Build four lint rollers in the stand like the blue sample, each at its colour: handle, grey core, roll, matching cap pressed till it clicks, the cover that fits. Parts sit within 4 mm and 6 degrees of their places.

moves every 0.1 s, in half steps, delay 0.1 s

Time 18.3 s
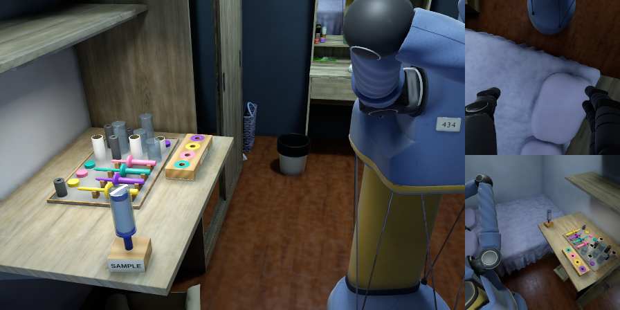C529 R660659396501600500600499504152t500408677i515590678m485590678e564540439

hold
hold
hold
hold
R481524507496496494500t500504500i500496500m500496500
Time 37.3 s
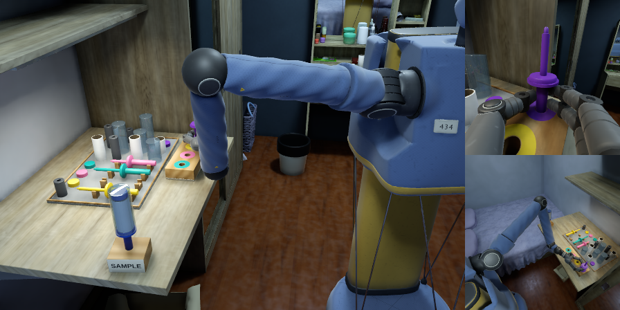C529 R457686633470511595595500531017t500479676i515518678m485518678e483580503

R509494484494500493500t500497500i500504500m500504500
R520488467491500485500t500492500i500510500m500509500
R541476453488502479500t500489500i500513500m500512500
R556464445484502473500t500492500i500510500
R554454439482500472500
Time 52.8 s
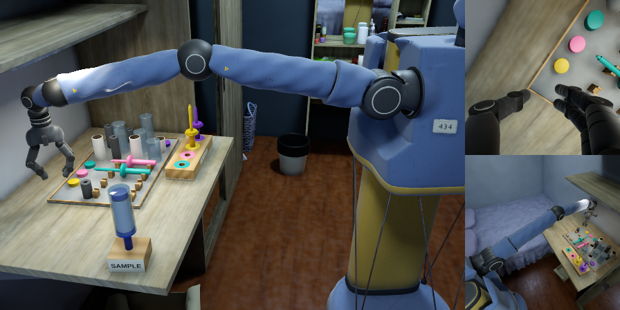C529 R345678545500600500591500541044t500466676i515532678m485532678e474582547

R548488524500482500500
R572492535500482500500
R585494522500482500500e528424535
R590496486500480500500
R572500463501482498500
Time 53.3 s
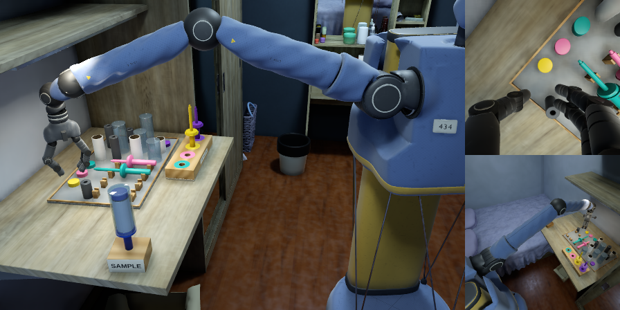C529 R359677550499600500583501555044t500466676i515532678m485532678e481560554

R542502462501490498500
R518504471499494497500
R508502484
R503498493
hold
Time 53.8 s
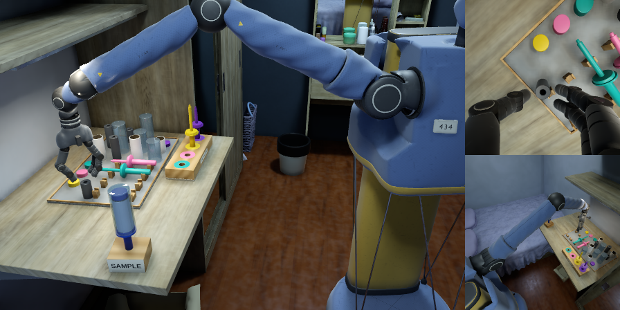C529 R369678542500600500578500563044t500466676i515532678m485533678e485551553

hold
R504496502
hold
hold
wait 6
R504518500t500504500i500495500m500495500
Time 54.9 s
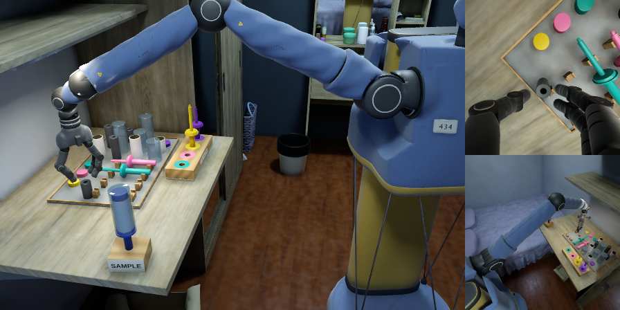C529 R369678542500600500578500563044t500466676i515532678m485533678e485551554

R504540500
R504544500t500504500i500495500m500495500
R503532499t500504500i500495500m500495500
R504512502t500504500i500495500m500495500
R504500502t500504500i500495500m500495500
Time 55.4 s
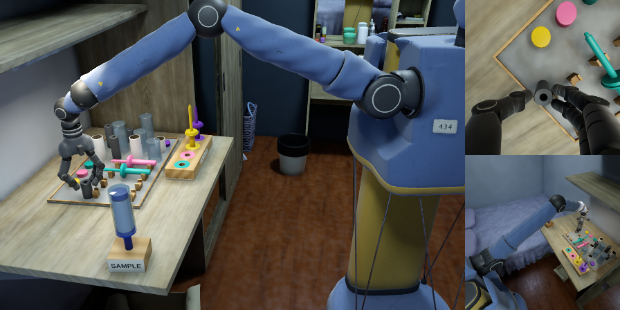C529 R370687542500600500578500563032t500472676i515526678m485526678e483555554

Rt500504500i500495500m500495500
Rt500499500i500498500m500495500
Rt500503499i500497499m500498499
R502496501502500501500t500508497i500494498m500495498
R504484502506500507500t500513496i500492497m500493497
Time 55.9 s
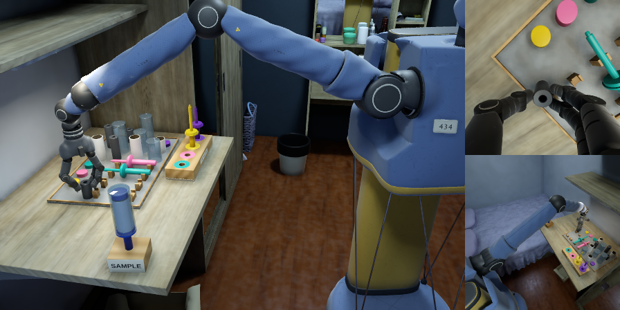C529 R370687542500600500578500563028t500472677i515523678m485522678e483556554

R506470501511500514500t500510497i500494498m500494498
R513452506517500521500i500493498
R520440514520502524500
R533432533515506520500t500510497i500492498m500493498
R545432551508508512500
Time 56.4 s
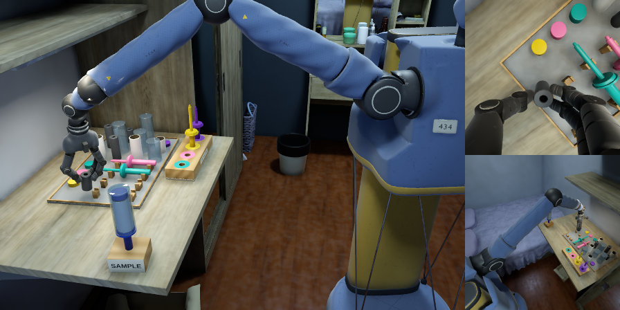C529 R371679543486598511578504563025t500475676i515522678m485522678e490542549

R555440567499510502500i500492497
R560448574495510496500t500511497i500491497m500492498
R561450577494510493500t500512496i500490497m500491497
R562450575494512493500t500513496m500490497
R564448576493512492500
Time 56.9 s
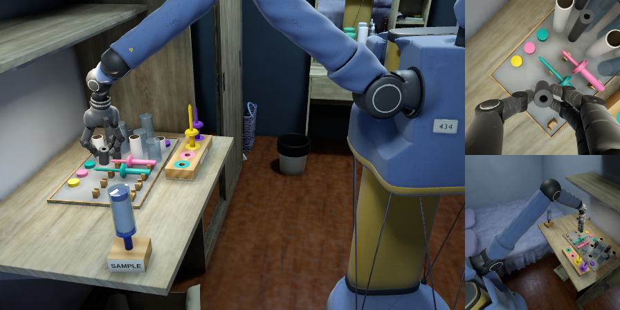C529 R386663561484598513583506556025t500475676i515522678m485522678e504523560

R564448576493510490500
R564450576495510491500
R562450575494512493500
R563450573493512492500
R561454572493512492500
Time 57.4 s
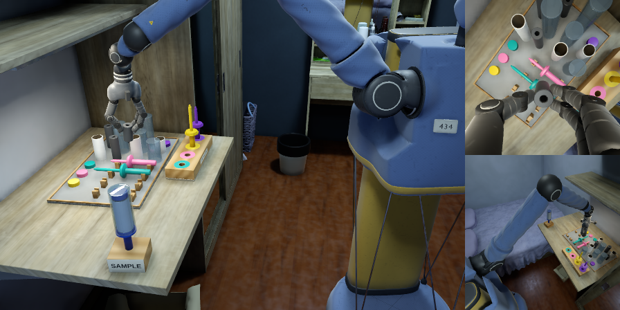C529 R405649583491599508589505545024t500475676i515522678m485522678e521510578

R547466555494510493500
R530480536496506494500e502494486
R523484526498506495500e492490432
R524484524498506495500e491490425
R528480524497506497500e491496447
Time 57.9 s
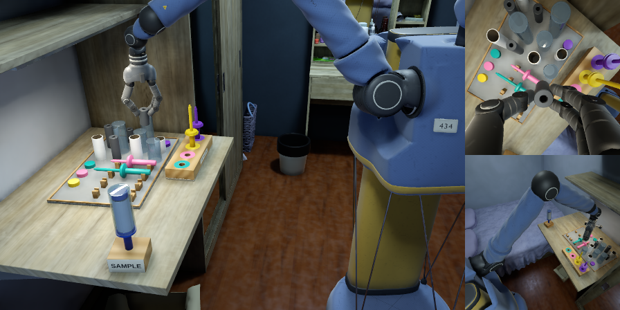C529 R415643596497600504593502538024t500475676i515522678m485522678e526504572

R539476540495506496500e492498455
R555468563495508496500e492498446
R567468575495510497500e492500450
R573470576496508498500e492502461
R576478575498506499500e493504472
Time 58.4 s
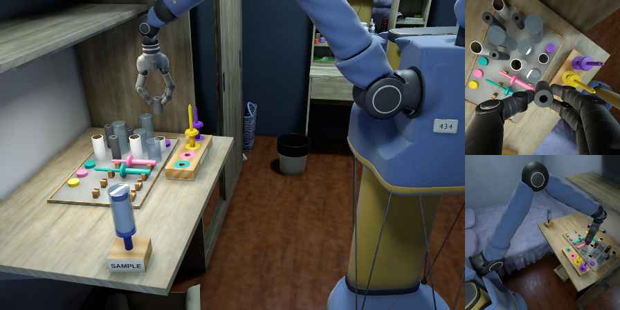C529 R429636611499600500595500531024t500475676i515522678m485522678e528501558

R578486575500506500500e493504486
R581502568501510498500e493506492
R587518551501516498500e491506491
R578526532501516498500e489506491
R558520518501512498500e489506495
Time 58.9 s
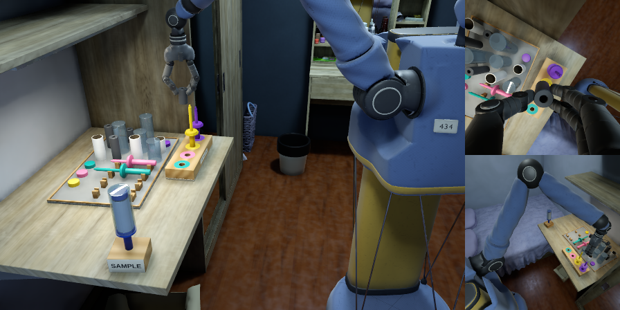C529 R448636627500600500597500523024t500475676i515522678m485522678e529500554

R536514508501508498500e485510493
R521508503e481516489
R510500502e482514492
R504498500e486510498
Re490508502
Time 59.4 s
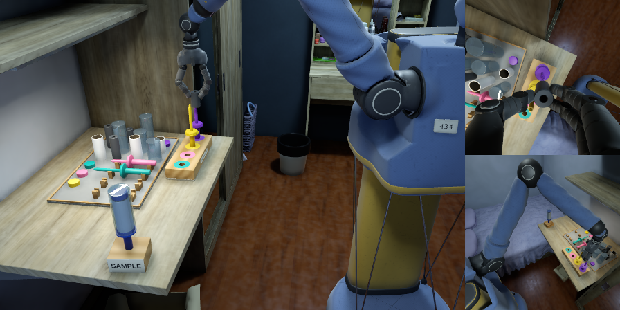C529 R457640630500600500599500516024t500475676i515522678m485522678e527501551

hold
hold
hold
hold
R502496496
hold
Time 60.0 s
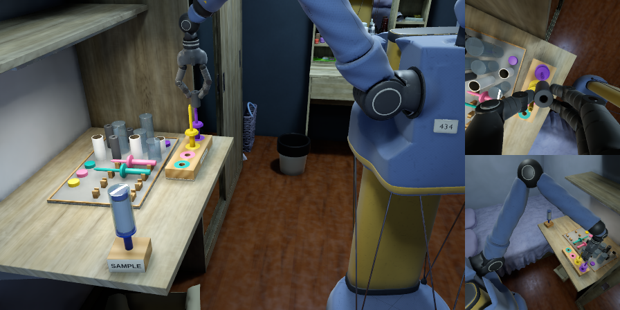C529 R457640629501600500599499516024t500475676i515522678m485522678e527501551

hold
hold
R503498499
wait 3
R500500515498500499500
R495504531495500497500
R493512530495500497500
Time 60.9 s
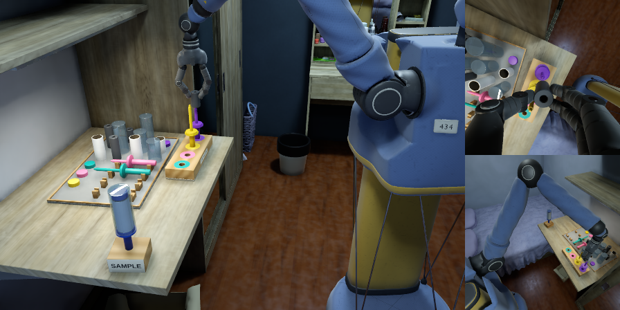C529 R457641631501600499599499516024t500475676i515522678m485522678e527502556

R496516522497500497500
R499518511
R502518501
R503510497
hold
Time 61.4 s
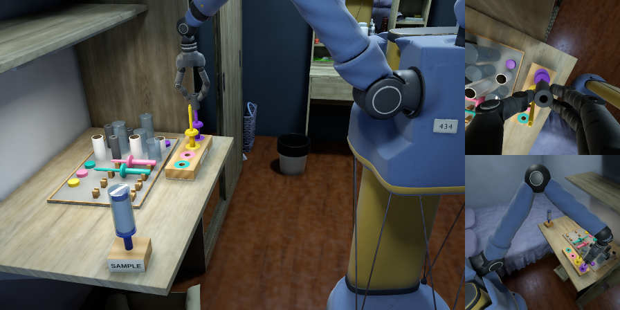C529 R456646636503600497599497517024t500475676i515522678m485522678e523505560

hold
hold
R503516499
R503538499
R501552498e463532509
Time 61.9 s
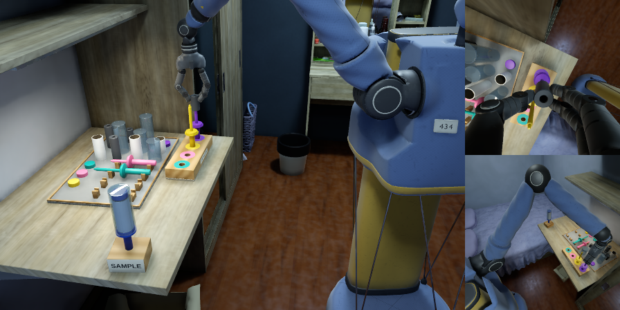C529 R456649636503600497599497516024t500475676i515522678m485522678e521506561

R501552498e461532508
R503540499e470528508
R505524498e479520508
R505510498e487514505
Re489510504
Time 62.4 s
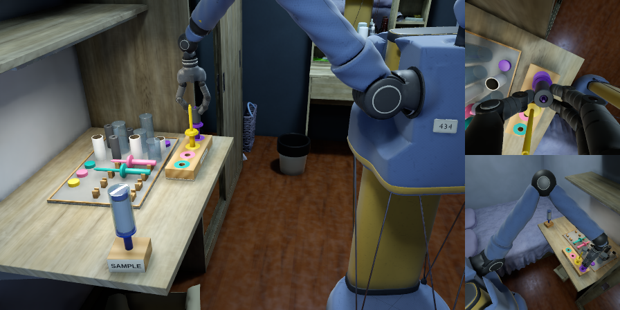C529 R456660636503600497599497517024t500475676i515522678m485522678e516511562

hold
R501496498
Rt500509497i500492497m500493497
Rt500503499i500497499m500497499
R503492499t500499500i500501500m500501500
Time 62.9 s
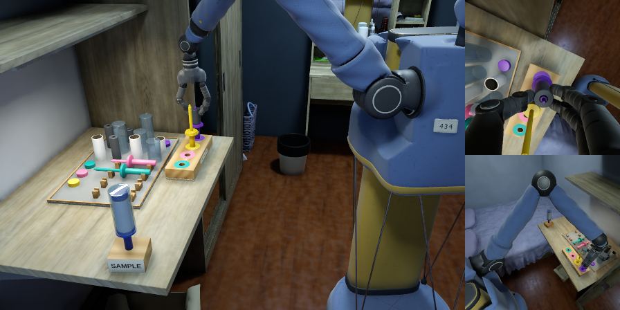C529 R456660636503600497599497517025t500475676i515523678m485522678e516511562

R501472498t500498500i500502500m500502500
R494446499t500497500i500503500m500503500
R476422500t500496500i500504500m500504500
R455412501499500502500t500493500i500509500m500508500
R436428501500498509500t500495500i500507500
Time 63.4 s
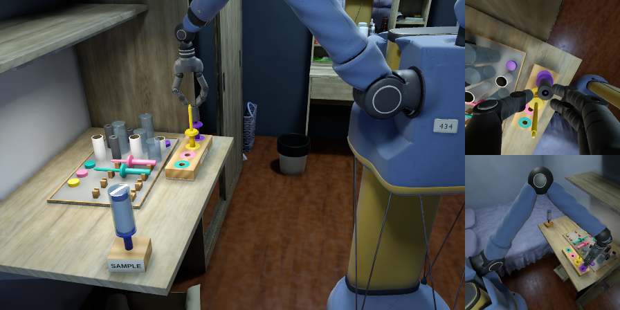C529 R450645636503600497599498516036t500470676i515528678m485527678e522506562

R422450502501494516500e498504519
R418470502502492525500t500499500e491510514
R415482503505490533500e492508512
R410494505504490535500e485514517
R401500505505490533500e473524525
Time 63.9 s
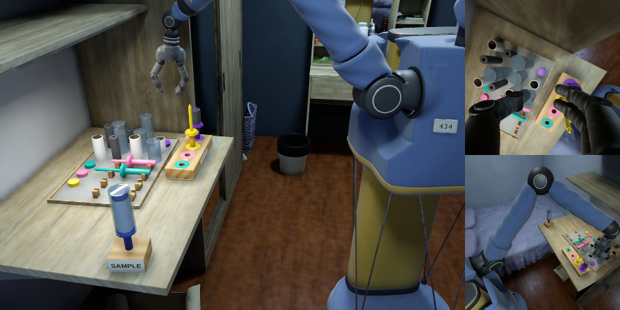C529 R426638637480598499595520524043t500466676i515532678m485532678e522506566

R396510505505490533500e468534527
R395516504506490536500
R401522505506490536500
R405526505506488536500
R412532505504488530500
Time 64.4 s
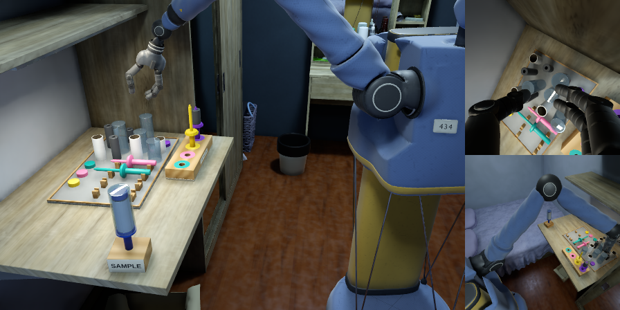C529 R397643639452588499582545534044t500466676i515533678m485532678e515515574

R413538508501490522500
R412550510498492504500
R416560510497494488500e426606550
R432562508497494483500e427610539
R451560506497494483500
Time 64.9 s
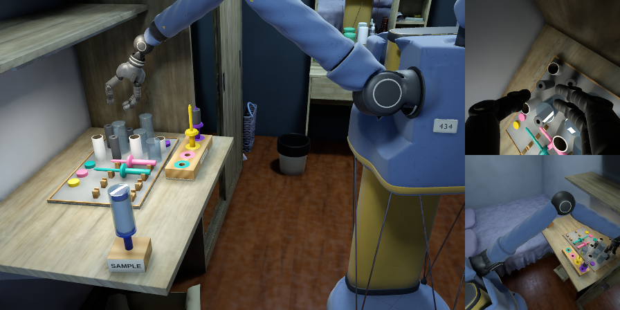C529 R374657642454588493580545540044t500466676i515533678m485532678e500536588

R463554505497496483500
R471540500496498480500
R477528492495498478500
R483518485496498476500
R483510479495498473500e478596547
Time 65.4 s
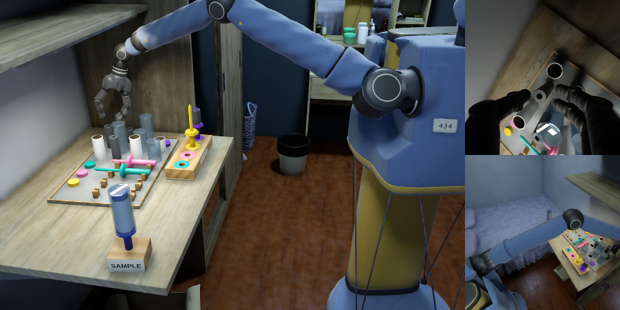C529 R366669642473595487587530540044t500466676i515533678m485532678e492557600

R487500476496500472500e477600545
R490496478496500476500e475596526
R495494482497500483500
R499494488498500490500
R502496492501500494500
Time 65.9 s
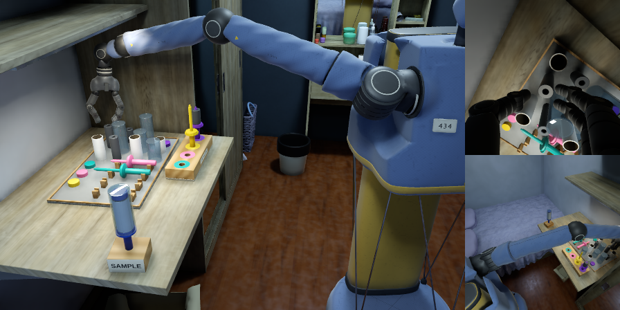C529 R363669638492598483591514540044t500466676i515533678m485532678e489574607

hold
R505496498500500500500
R505496498
hold
hold
hold
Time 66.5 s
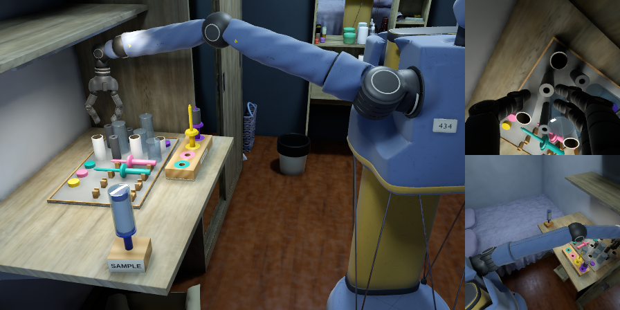C529 R363669637494598484591513540044t500466676i515533678m485532678e488575607

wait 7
R508496497
hold
R507496499
hold
hold
hold
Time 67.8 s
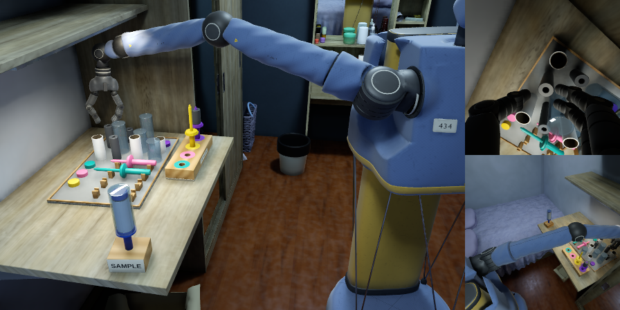C529 R363669637494598484591513540044t500466676i515533678m485532678e488574607

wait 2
R506518501t500505500i500494500m500495500e491532500
R508538502e490536502
R506540501e488540501
R504530500t500505500i500494500m500495500e489534499
R505514498i500494500m500495500
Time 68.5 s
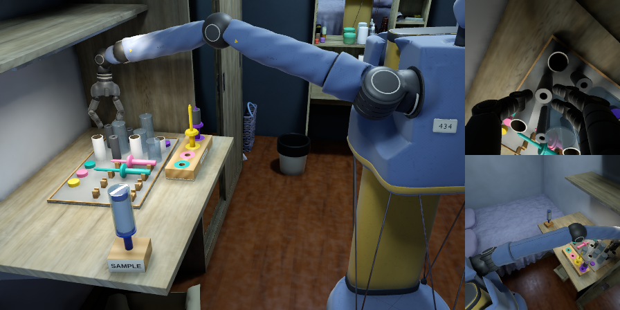C529 R363677638494598483591513540034t500471676i515527678m485528678e488576607

Rt500505500i500494500m500495500
Rt500499500i500494500m500495500
Rt500502499i500497499m500499499
Rt500508497i500494497m500495498
Rt500514495i500492496m500493497
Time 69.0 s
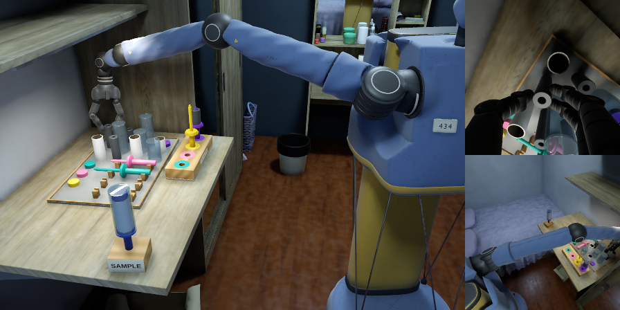C529 R364678638493598484591513540028t500472677i515522679m485523678e488576607

R507492499503502508500t500515495i500490496m500491497
R509488500503504517500t500513496
R511478501504508524500
R513476501506508529500
R532462508505512531500
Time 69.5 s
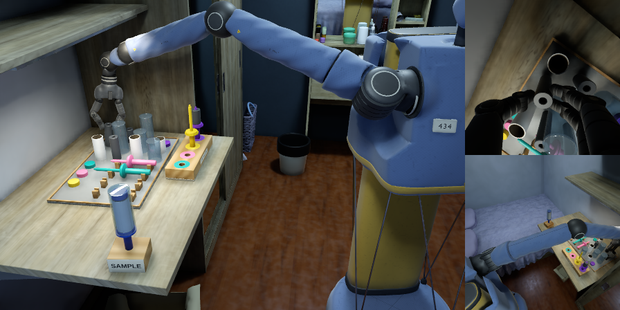C529 R364676638482597486590522537025t500476676i515522678m485523678e492564606

R557442515502518529500
R577424520498520528500
R585422515496520527500
R588424505496520527500
R588428496497520525500
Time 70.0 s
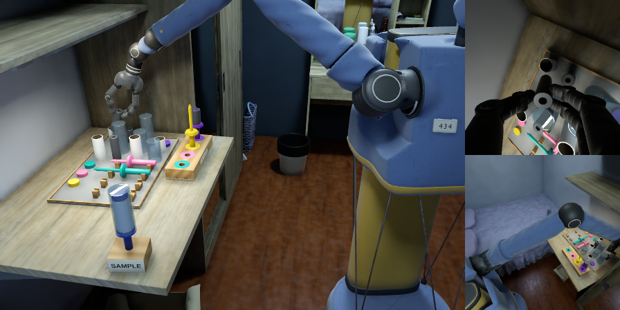C529 R381659642452587494585548522025t500476676i515522678m485523678e518525606

R580438489497518521500e555426466
R568450485498516514500e520444423
R559458483498514510500e497458402
R561458478494516499500e494464394
R567454474490520484500e495470392
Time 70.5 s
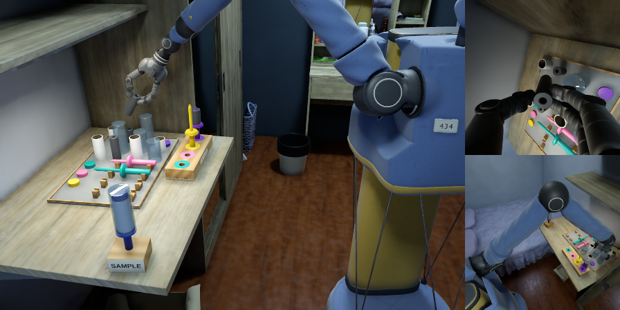C529 R400644639438579501578562507025t500476676i515522678m485523678e527506585

R571450466487524476500e496476390
R574450459486524474500e493482391
R575452453487524472500e492490393
R578456446485524471500e491498395
R579458439484524473500e492504397
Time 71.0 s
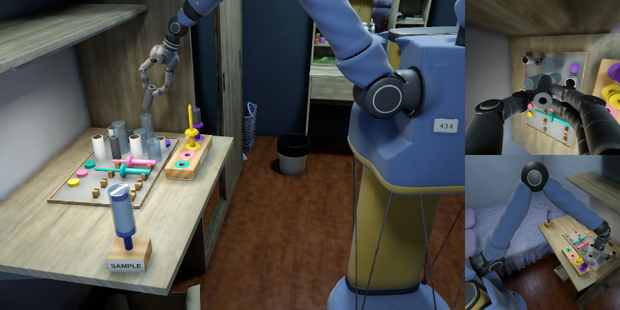C529 R420632628457590503588543481025t500476676i515522678m485523678e529500554

R579462435486522474500e492508404
R572466440487522472500e492510426
R562470452485522471500e491510458
R562474467486524478500e490512469
R567474483489526486500e492512461
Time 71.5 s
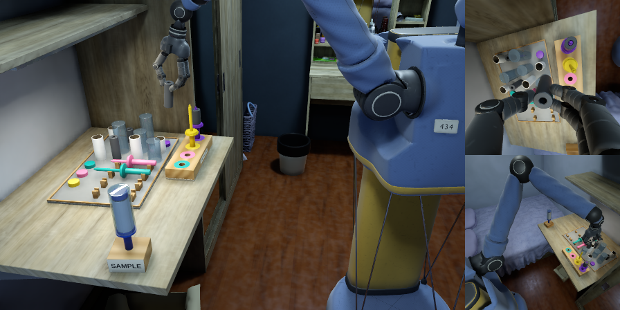C529 R439624612478598498588519457024t500476676i515522678m485523678e530500533

R558480498493524492500e484518468
R536488512495518496500e471524482
R518496517497512497500e468526494
R509498515499506497500e471522496
Re480516500
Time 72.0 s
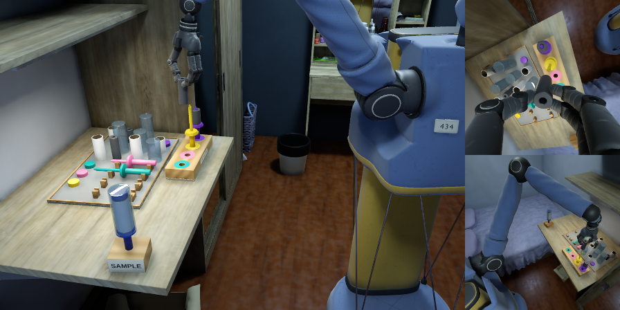C529 R449621612482598497580513442024t500476676i515522678m485523678e527504526

R505496503
hold
hold
hold
hold
